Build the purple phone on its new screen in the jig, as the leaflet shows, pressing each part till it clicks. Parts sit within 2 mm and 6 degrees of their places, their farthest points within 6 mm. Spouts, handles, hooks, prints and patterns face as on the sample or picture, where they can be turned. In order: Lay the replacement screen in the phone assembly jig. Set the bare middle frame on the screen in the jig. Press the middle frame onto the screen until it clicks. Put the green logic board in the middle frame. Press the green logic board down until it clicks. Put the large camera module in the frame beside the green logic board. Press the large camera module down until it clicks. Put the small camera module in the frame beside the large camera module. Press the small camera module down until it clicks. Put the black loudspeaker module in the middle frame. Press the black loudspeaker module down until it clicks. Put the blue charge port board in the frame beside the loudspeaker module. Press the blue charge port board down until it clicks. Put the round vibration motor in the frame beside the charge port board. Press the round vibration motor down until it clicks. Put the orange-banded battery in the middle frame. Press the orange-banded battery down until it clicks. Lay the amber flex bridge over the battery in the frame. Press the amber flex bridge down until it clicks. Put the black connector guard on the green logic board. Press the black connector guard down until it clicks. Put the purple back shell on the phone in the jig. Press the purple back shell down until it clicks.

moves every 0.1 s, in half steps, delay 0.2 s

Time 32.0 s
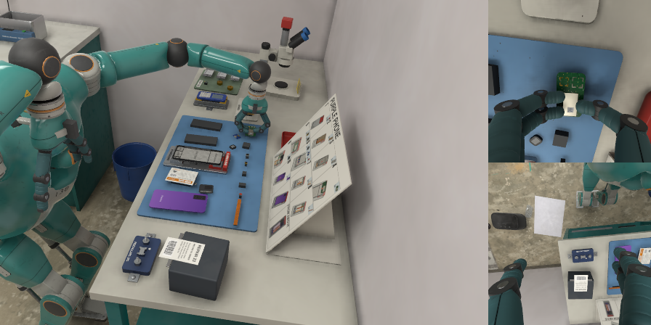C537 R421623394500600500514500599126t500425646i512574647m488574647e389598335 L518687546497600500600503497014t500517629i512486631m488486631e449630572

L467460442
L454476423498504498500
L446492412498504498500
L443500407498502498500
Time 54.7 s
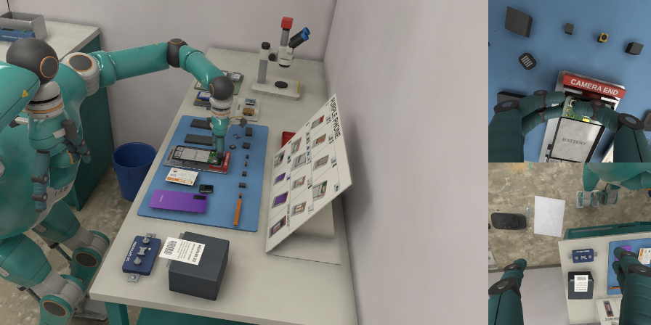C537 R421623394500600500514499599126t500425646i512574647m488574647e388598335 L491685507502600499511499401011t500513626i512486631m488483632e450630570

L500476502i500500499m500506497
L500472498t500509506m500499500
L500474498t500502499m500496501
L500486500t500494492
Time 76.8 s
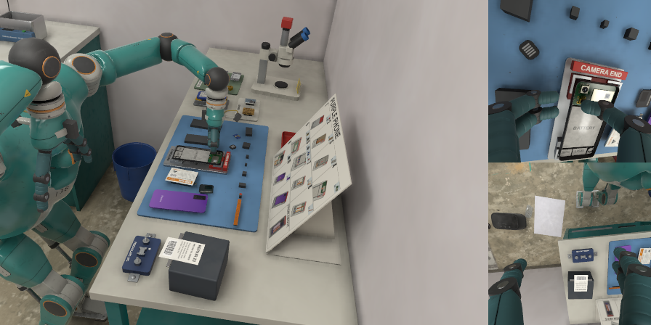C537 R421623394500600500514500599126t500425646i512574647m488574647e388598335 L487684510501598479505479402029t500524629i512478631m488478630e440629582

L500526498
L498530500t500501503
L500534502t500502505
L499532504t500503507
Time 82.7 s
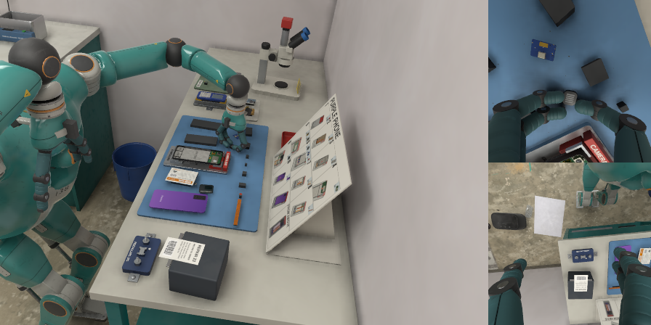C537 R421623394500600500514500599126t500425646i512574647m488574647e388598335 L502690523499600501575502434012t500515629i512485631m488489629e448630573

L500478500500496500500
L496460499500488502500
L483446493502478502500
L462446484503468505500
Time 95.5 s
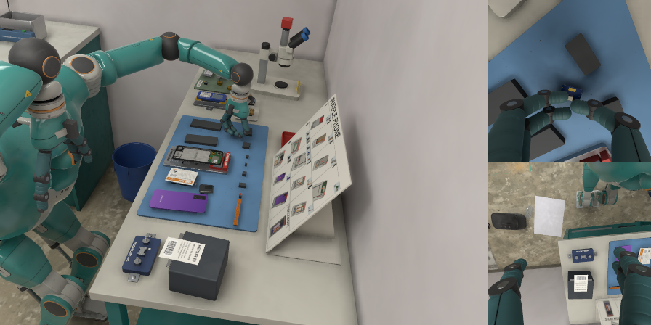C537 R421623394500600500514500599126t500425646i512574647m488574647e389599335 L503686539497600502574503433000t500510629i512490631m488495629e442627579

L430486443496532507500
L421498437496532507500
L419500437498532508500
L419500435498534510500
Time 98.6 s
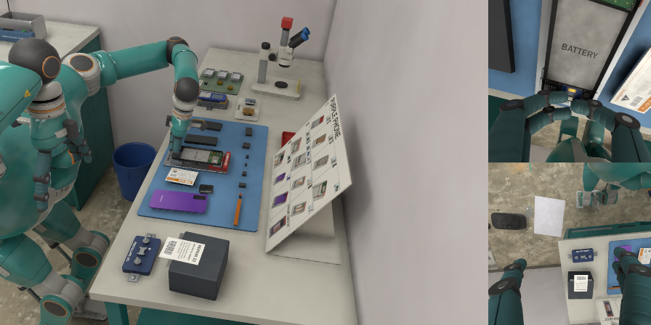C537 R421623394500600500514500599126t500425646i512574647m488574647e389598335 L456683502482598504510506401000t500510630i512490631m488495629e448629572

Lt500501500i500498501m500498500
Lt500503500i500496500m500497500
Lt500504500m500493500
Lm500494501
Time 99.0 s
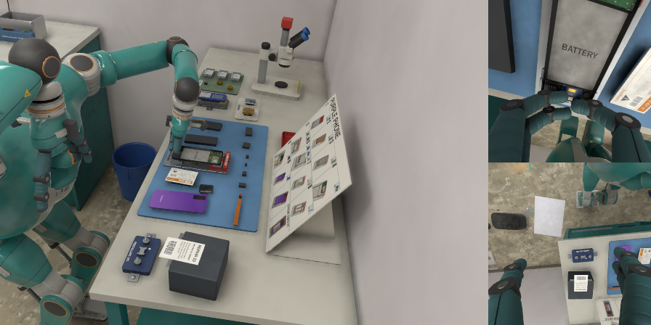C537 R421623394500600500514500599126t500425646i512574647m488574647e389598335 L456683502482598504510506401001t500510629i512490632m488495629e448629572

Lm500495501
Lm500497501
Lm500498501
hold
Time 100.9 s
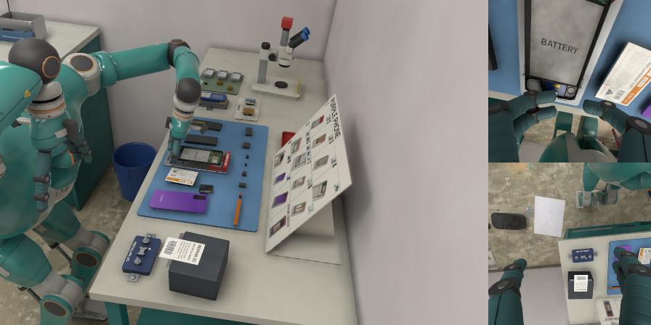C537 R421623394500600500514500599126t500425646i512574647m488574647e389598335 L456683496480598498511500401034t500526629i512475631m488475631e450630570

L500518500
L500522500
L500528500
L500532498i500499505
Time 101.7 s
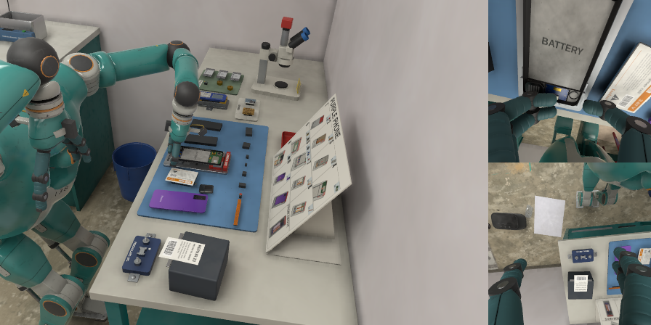C537 R421623394500600500514500599126t500425646i512574647m488574647e389598335 L456686497481598500512502401033t500526629i512477623m488475631e450632570

L501528496i500495515
L501514496i500496515
L501500496i500494516
L501486496e497488504
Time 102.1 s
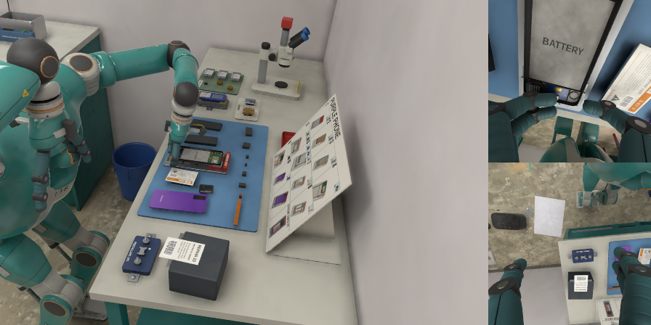C537 R421623394500600500514500599126t500425646i512574647m488574647e388598335 L456685497482598500512502401033t500526629i512477624m488475631e450631570

L498476498
L498474500
L500474500i500499499
L500484500i500503494
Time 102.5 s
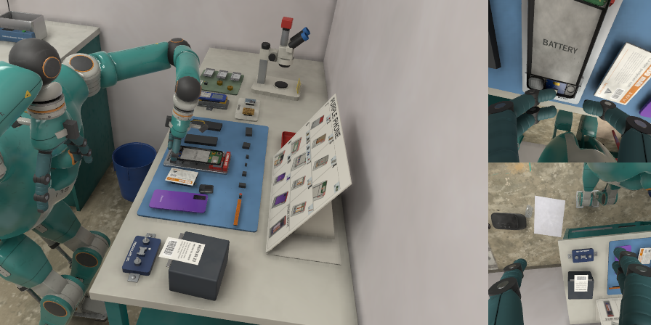C537 R421623394500600500514500599126t500425646i512574647m488574647e389598335 L456681496480598499511501401036t500526629i512472638m488475631e450629570

Li500503492
Li500502494
Li500501497
hold
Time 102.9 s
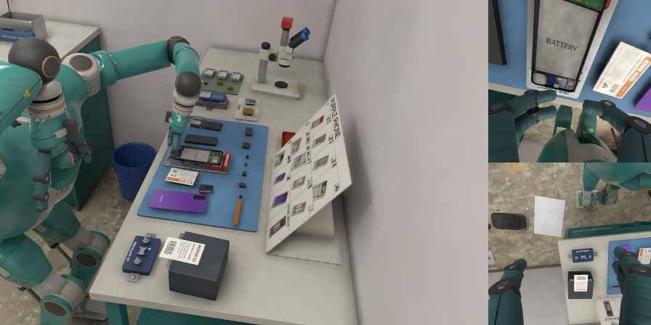C537 R421623394500600500514500599126t500425646i512574647m488574647e389598335 L456678497480598498511500401034t500526629i512475633m488475631e450627570

hold
L518500489500506498500t500492500i500509500m500508500
L538500475499512496500t500499500i500501500m500501500
L559500461499520494500t500498499i500502499m500502499
L575500450500526492500t500498500i500505500m500505500
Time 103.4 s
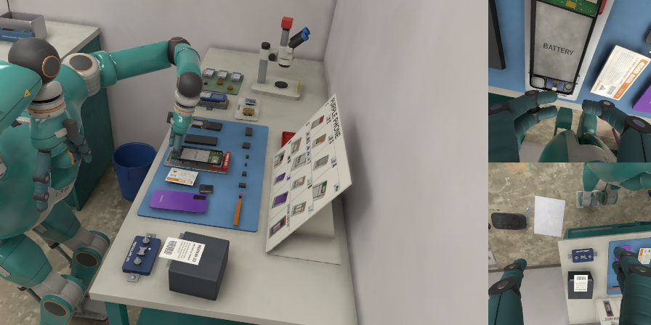C537 R421623394500600500514500599126t500425646i512574647m488574647e389598335 L460678494481598498507500400026t500522629i512479631m488479631e452628567

L587500444500530490500i500505500m500505500
L589500442500530490500i500505500e536502422
L589500440498532489500t500496500i500504500m500504500e530496422
L589500440498532487500
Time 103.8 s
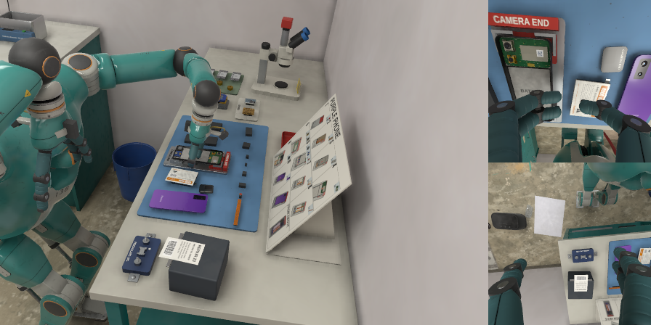C537 R421623394500600500514500599126t500425646i512574647m488574647e389598335 L475678484486599501488500401022t500521629i512482631m488482631e459630556

L591498441498532487500t500496500
L591502441498532487500t500500499
L587506444498530487500t500499499i500503499m500502499
L573514453498526489500i500501500m500501500
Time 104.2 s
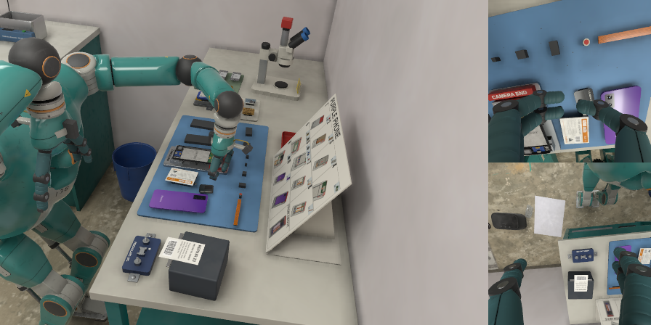C537 R421623394500600500514500599126t500425646i512574647m488574647e389598335 L495678471494600503465500406015t500517630i512485631m488485630e464630538

L547524471498518491500t500498499i500502499m500502499
L521530488499510494500t500498501i500499500m500499501
L505520497t500499501
hold
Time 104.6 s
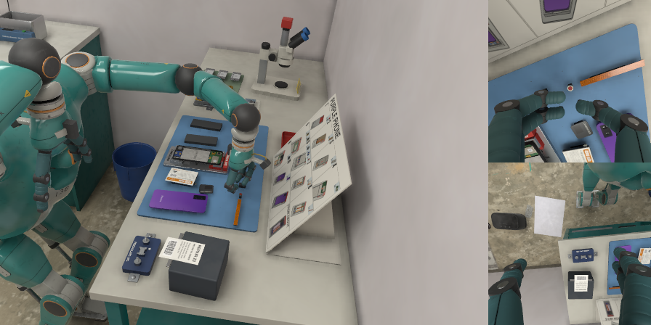C537 R421623394500600500514500599126t500425646i512574647m488574647e389598335 L508682462500600502450502413013t500516628i512487630m488487630e466630523

hold
hold
hold
L502512500
L502520500500502500500
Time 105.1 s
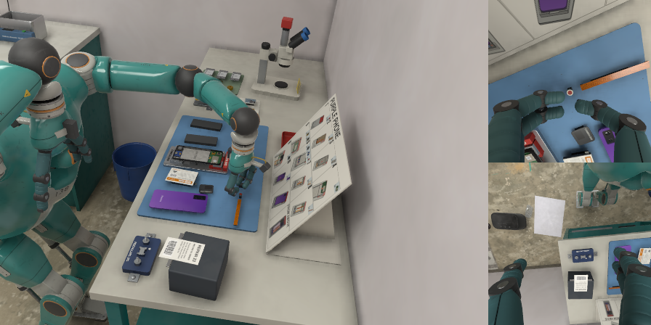C537 R421623394500600500514500599126t500425646i512574647m488574647e389598335 L508683462501600502449503414013t500516629i512486630m488485631e466631523

L500520500
L500514500
L500508500
hold
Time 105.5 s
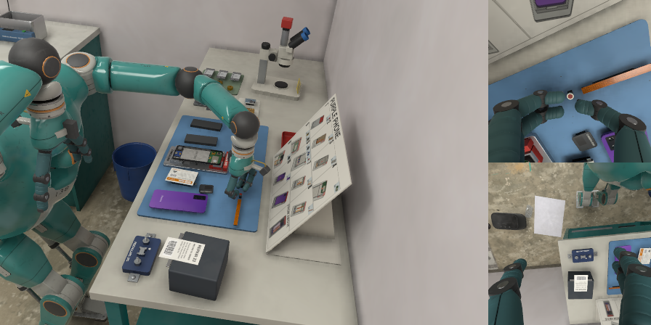C537 R421623394500600500514500599126t500425646i512574647m488574647e389598335 L508687462501600502449503414013t500516629i512486630m488485631e466633523

hold
Lt500495500i500505500m500505500
hold
Lt500495500m500506500
Lt500496500i500505500m500506500
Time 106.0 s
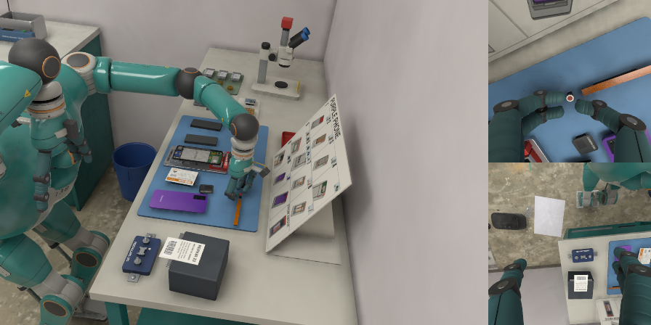C537 R421623394500600500514500599126t500425646i512574647m488574647e389598335 L508687462501600502449503414012t500515629i512486630m488486631e466633523

Lt500497500i500505500m500506500
Lt500501499i500501499m500501499
Lt500499498i500502498m500500499
Lt500498497i500502497m500500498
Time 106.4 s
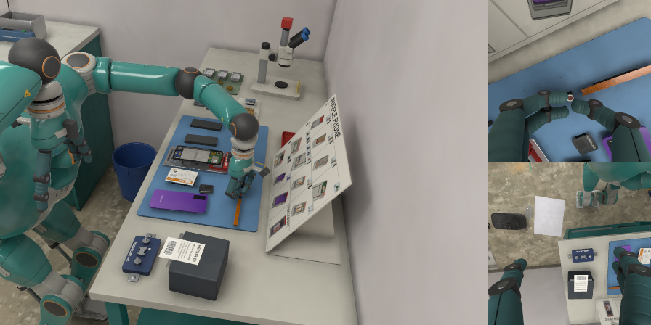C537 R421623394500600500514500599126t500425646i512574647m488574647e389598335 L508687462501600502449503414003t500511630i512490631m488493631e466633523

Lt500496498i500503499m500502499
hold
Li500504499
hold
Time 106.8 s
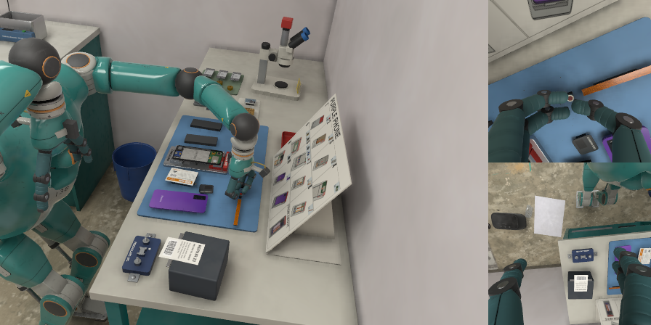C537 R421623394500600500514500599126t500425646i512574647m488574647e389598335 L508687462501600502449503414002t500511629i512490631m488494630e466633523

Li500505498
hold
L500498500
L500488500500498500500
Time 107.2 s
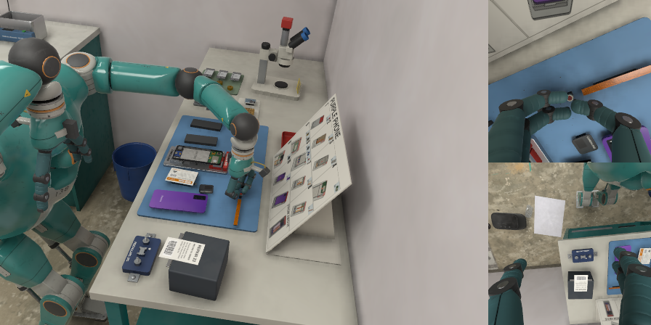C537 R421623394500600500514500599126t500425646i512574647m488574647e389598335 L508687462501600502449503414001t500510629i512490631m488495629e466633523

L500474500
L488462508500494502500
L465456524499488504500
L444466538497484505500
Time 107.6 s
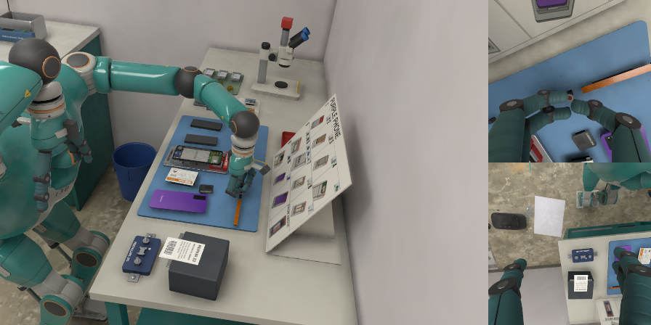C537 R421623394500600500514500599126t500425646i512574647m488574647e389598335 L508684462501600502449503414001t500510629i512490632m488495629e466632523

L427484551497482505500t500497499i500506497
L417498557498482508500
L415500556498482508500
L415500556496482507500
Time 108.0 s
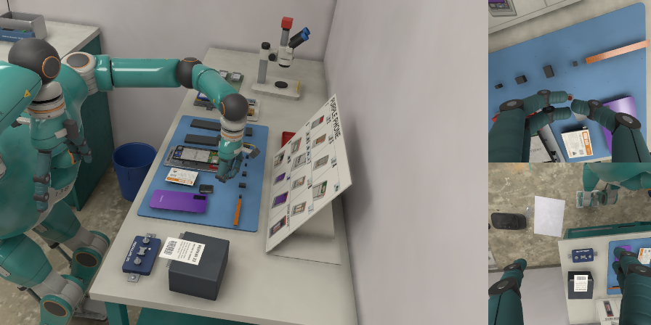C537 R421623394500600500514500599126t500425646i512574647m488574647e388598335 L497678470498600501459500409001t500510629i512490632m488495629e465630536

L415500556496480507500
L415502556498480508500
L415502556498482508500e460486576
L420502555498482508500e457484573
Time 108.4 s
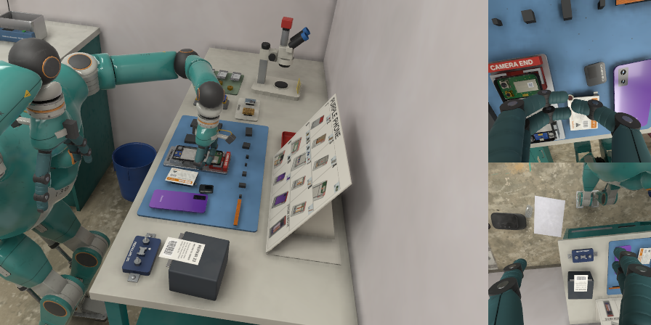C537 R421623394500600501514499599126t500425646i512574647m488574647e388598335 L479677482494600498472496404001t500511630i512490632m488495629e459630554

L427506549498484508500
L446514536499488506500
L469524520499492504500
L489522506
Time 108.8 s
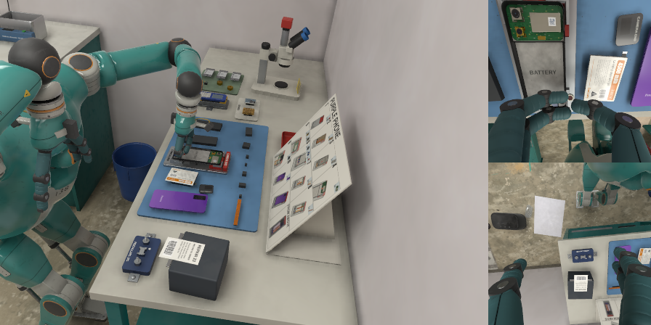C537 R421623394500600500514500599126t500425646i512574647m488574647e388598335 L461678494490599496486494401001t500511630i512490632m488495629e450628569

hold
hold
L502500500
hold
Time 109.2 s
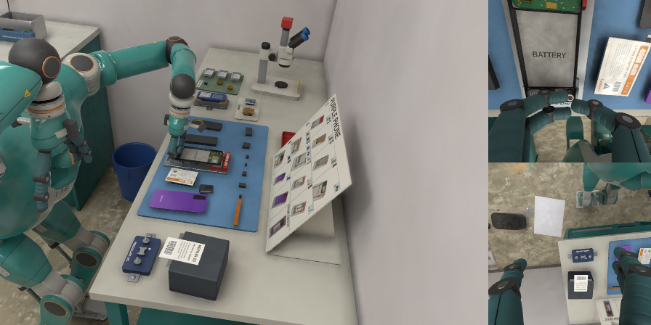C537 R421623394500600500514500599126t500425646i512574647m488574647e388598335 L457682497489599495489494401001t500511630i512490632m488495629e448629573

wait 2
L500502500
L500506500
L500508500
L500506500
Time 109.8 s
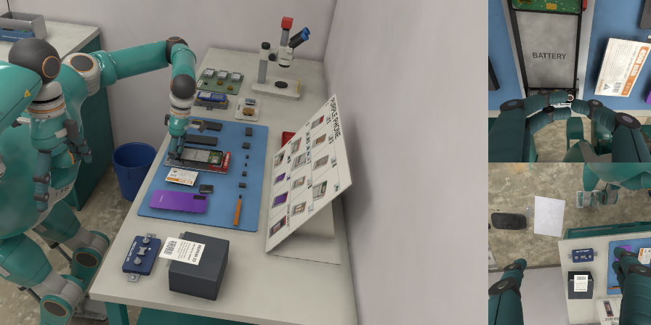C537 R421623394500600500514500599126t500425646i512574647m488574647e388598335 L457682497489599495489494401001t500511630i512490632m488495629e448629573

L500504500
L500504500
hold
hold
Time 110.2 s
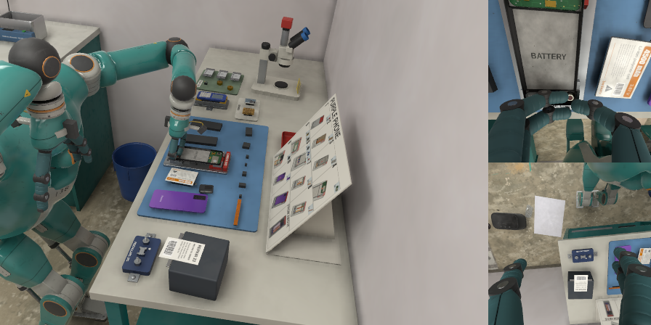C537 R421623394500600500514500599126t500425646i512574647m488574647e388598335 L457684497489599495489494401001t500511630i512490632m488495629e448630573

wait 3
Lt500499499i500503498
Lt500499500i500501500
Lt500502500i500498500m500498500
Lt500503500i500497500m500497500
Lt500505500i500495500m500495500
Lt500506500m500493500
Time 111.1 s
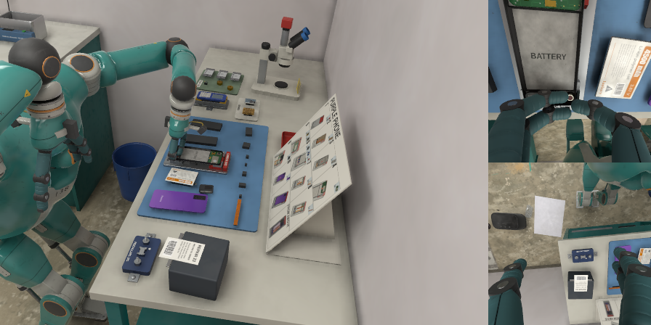C537 R421623394500600500514500599126t500425646i512574647m488574647e388598335 L457684497489599495489494401001t500511630i512490632m488495629e448630573

Lt500505500i500497499m500493501
Lt500504500i500499499
Lt500501500
Lt500499500
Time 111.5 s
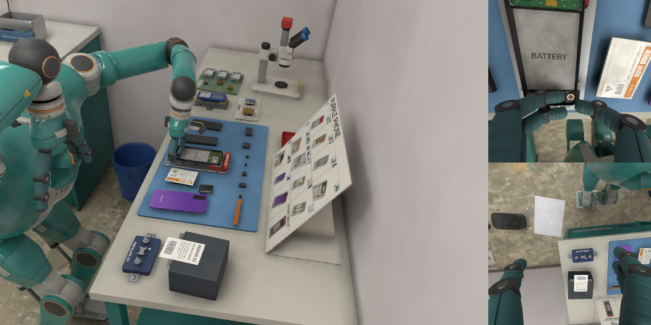C537 R421623394500600500514500599126t500425646i512574647m488574647e388598335 L457684497489599495489494401012t500516629i512486631m488489629e448630573

Lt500498500
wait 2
L500492498500500492500
L503484496502498482500
L510486492503498476500
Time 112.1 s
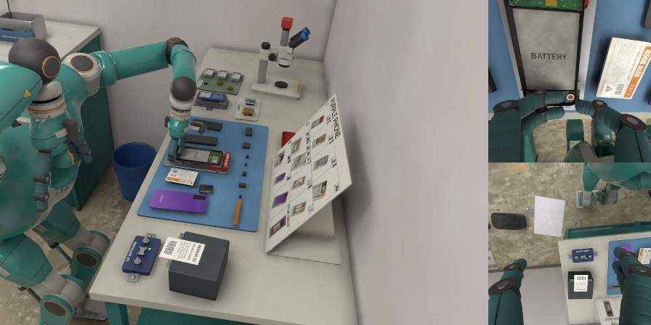C537 R421623394500600500514500599126t500425646i512574647m488574647e388598335 L457684497489599495489494401013t500516629i512485631m488486630e448630573

L515496489504500472500
L517500487504500470500
L517500487502498472500
L512504490502498480500
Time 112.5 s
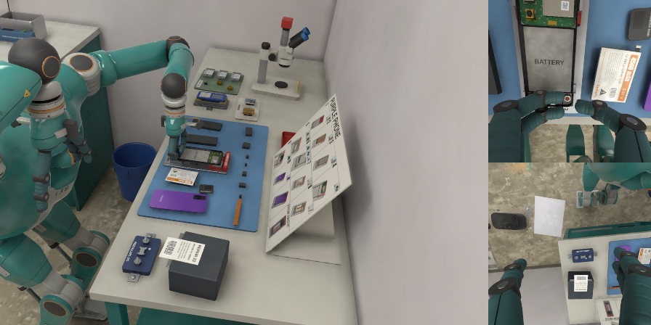C537 R421623394500600500514500599126t500425646i512574647m488574647e388598335 L460682495505600496489497401013t500516629i512485631m488486630e449628572

L505508495502500490500
hold
L500502500
hold
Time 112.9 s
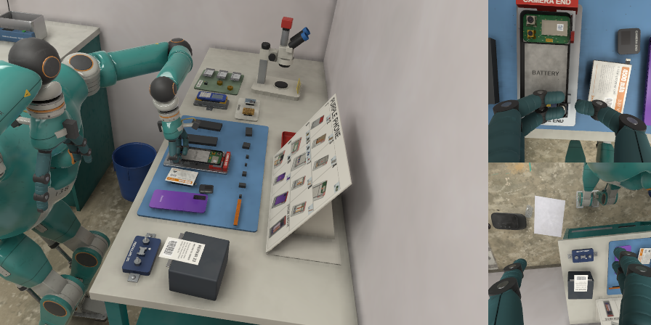C537 R421623394500600500514500599126t500425646i512574647m488574647e388598335 L463682493521598498490500401013t500516629i512485631m488486630e451629569

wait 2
L500502498
L502504498
L502506500
L500506500
hold
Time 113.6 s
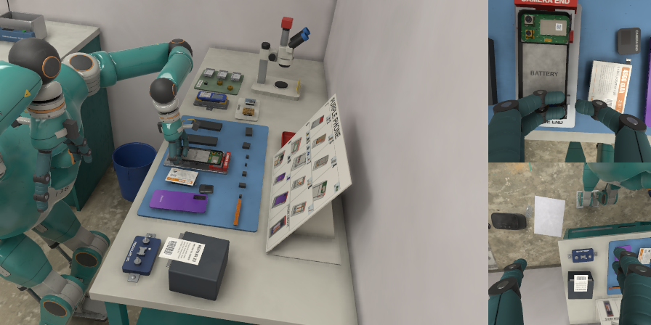C537 R421623394500600500514500599126t500425646i512574647m488574647e388598335 L463683493521598498490500401013t500516629i512485631m488486630e451629569

L500502500m500499501
hold
L500504502
hold
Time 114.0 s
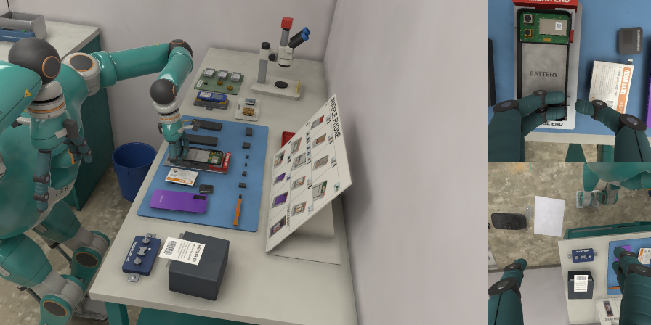C537 R421623394500600500514500599126t500425646i512574647m488574647e388598335 L463684493521598498490500401013t500516629i512485631m488486630e451630569

L500504502
L500506502m500498502
L500508502
L500512502m500497503
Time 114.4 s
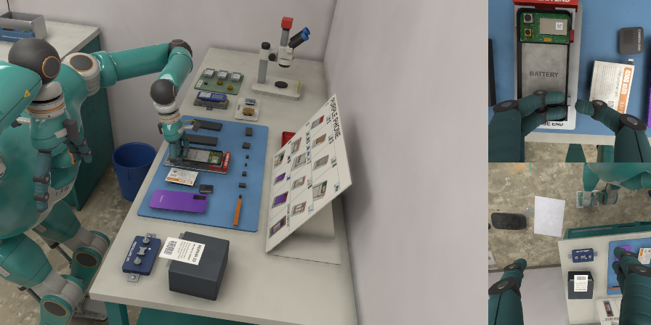C537 R421623394500600500514500599126t500425646i512574647m488574647e388598335 L463684493521598498490500401013t500516629i512485631m488487629e451630569

L502514500m500496504
L500520500
L500524500m500495506
L500530500
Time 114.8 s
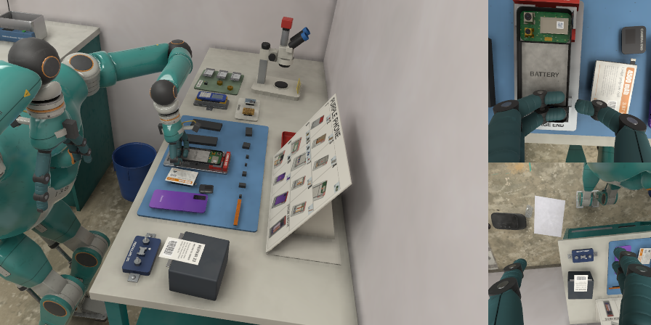C537 R421623394500600500514500599126t500425646i512574647m488574647e388598335 L463684493520598498490500401013t500516629i512485631m488487628e451630569

L498534500m500494509
L498534498m500493511
Lm500492513
Lm500491515
